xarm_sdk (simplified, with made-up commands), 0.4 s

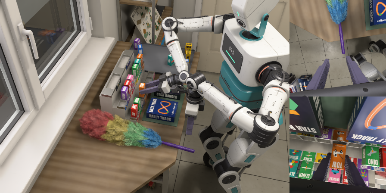R 519 -194 86, 78 -39 -49, 44 90 0, 39. L 397 222 197, 0 0 -100, -45 -89 0, 50. Base. Camera 784 1121 1255, -15 -72 -67, -98 21 -1
right.set_servo_cartesian([519.4, -194.0, 86.5, 179.7, 60.9, 153.3])
right.set_gripper_position(261)
left.set_servo_cartesian([396.8, 222.4, 197.5, 179.9, -0.2, -26.7])
left.set_gripper_position(335)
base.move(0.0, 0.0, 0.0)

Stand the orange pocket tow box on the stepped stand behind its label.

right.set_servo_cartesian([520.3, -194.7, 68.5, 179.8, 60.9, 153.5])
right.set_gripper_position(252)
left.set_servo_cartesian([396.9, 222.4, 197.4, 179.9, -0.2, -26.7])
base.move(-0.1, 0.0, 0.0)
